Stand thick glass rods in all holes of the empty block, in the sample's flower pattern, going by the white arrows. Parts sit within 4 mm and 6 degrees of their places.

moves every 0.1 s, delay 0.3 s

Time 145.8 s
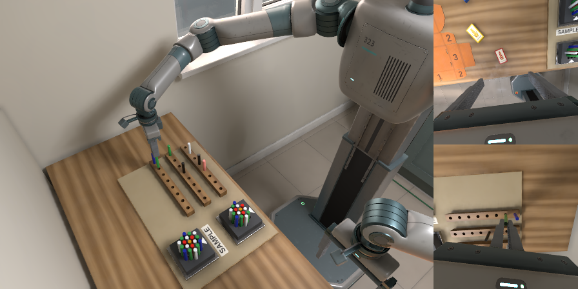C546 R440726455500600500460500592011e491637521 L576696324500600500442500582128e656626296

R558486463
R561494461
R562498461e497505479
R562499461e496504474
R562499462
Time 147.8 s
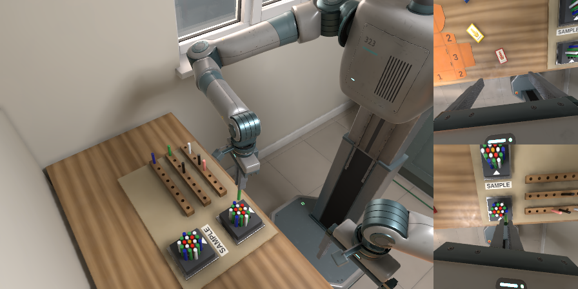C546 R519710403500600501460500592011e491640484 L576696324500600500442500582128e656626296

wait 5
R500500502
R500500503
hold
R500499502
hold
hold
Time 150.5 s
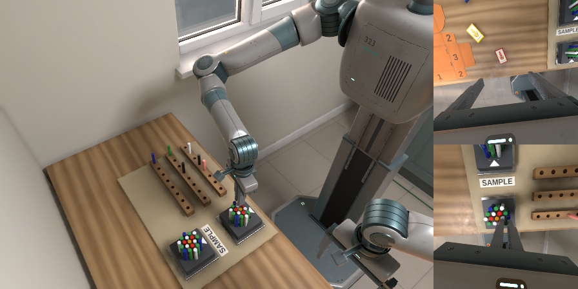C546 R519733403501600501460500592011e495653484 L576696324500600500442500582128e656626296

hold
hold
R501499501
R499496502e498495499
R496490505
R485487512
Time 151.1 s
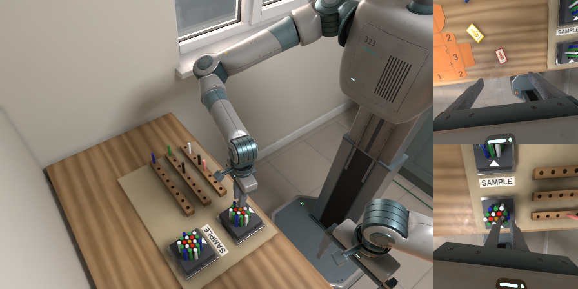C546 R519733403501600501460500592026e495653484 L576696324500600500442500582128e656626296

R471489523
R457493532
R448496539
R444498542e493485543
R443499543e495485541
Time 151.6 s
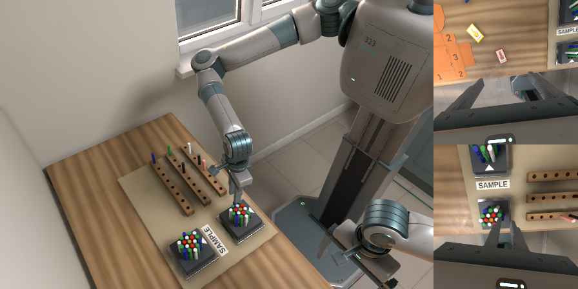C546 R513729407501600501460500592026e493650487 L576696324500600500442500582128e656626296

R442499543e496484538
R443499542
R443499542
R443499542
R442499543500500501500
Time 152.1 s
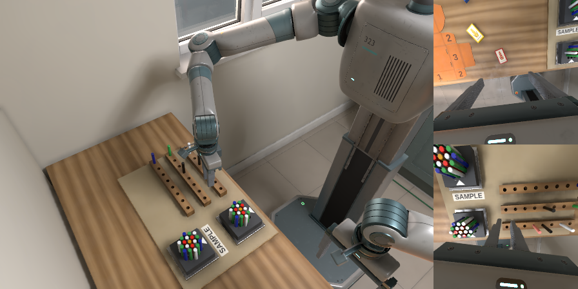C546 R490729424501600500460500592026e491644505 L576695324500600500442500582128e656626296

R442499542
R443499542
R443499542e500492512
R444499542e500493508
R443499541e499494503
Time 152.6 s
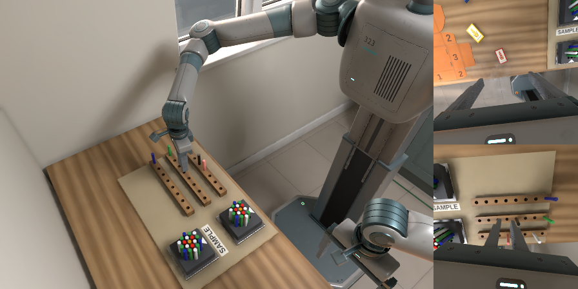C546 R465729441501600500460500592026e491640518 L576695324500600500442500582128e656626296

R448501538e499498498
R454506534
R465512527
R478520518
R489521509
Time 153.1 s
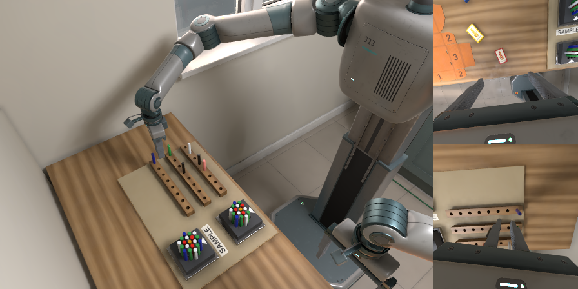C546 R442729457501600500460500592026e491637523 L576696324500600500442500582128e656626296

R496518504
R499512502
hold
hold
hold
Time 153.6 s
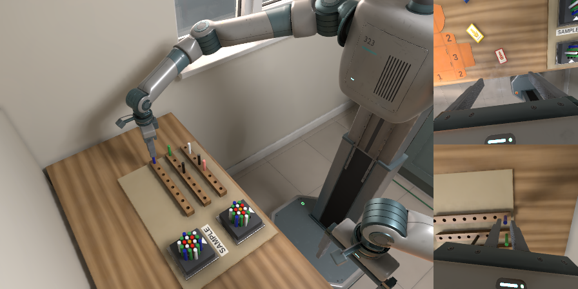C546 R434737463501600501460500592026e491640520 L576696324500600500442500582128e656626296

hold
hold
hold
hold
R502498499
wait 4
R502499500500500500474
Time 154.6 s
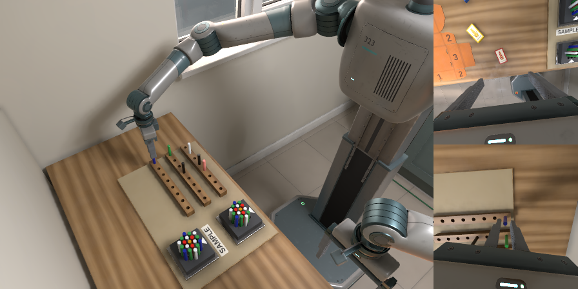C546 R434738463500600501460499592026e492641519 L576695324500600500442500582128e656626296

hold
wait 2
R501495501
R501487501
R501473500
R501457500
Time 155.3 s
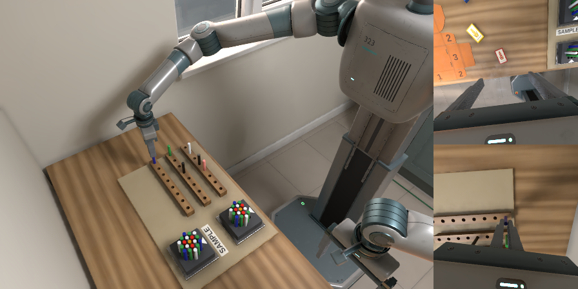C546 R434738463500600501460499592011e492641519 L576695324500600500442500582128e656626296

R504444498e495474509
R510437495e496470512
R522442486
R536454477
R547470468
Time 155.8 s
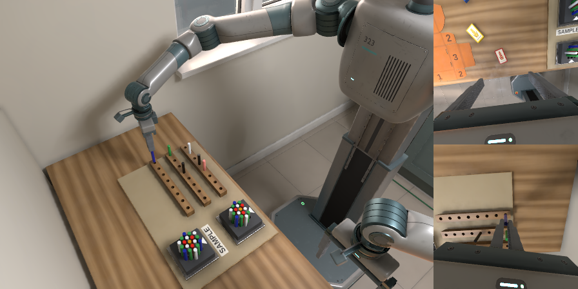C546 R434727463500600501460499592011e491636523 L576696324500600500442500582128e656626296

R554484463
R557493461
R559498460e497504484
R559499460e496503480
R559499460
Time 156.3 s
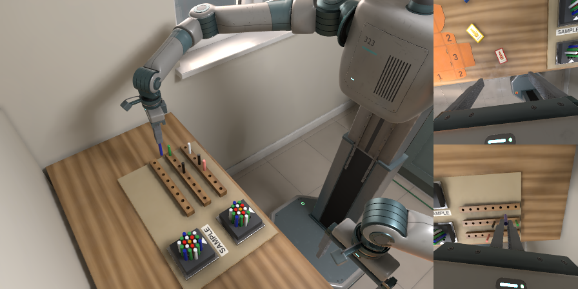C546 R448709453500600501460499592011e490629526 L576695324500600500442500582128e656626296

R560499460
R559499460
R559499460
R558499460
R559499460e498508458
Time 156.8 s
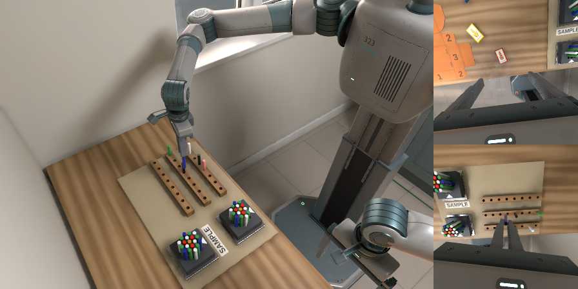C546 R472709437500600501460499592011e489630519 L576696324500600500442500582128e656626296

R559499460
R558499460
R558499460
R558500461
R556499462e507509448
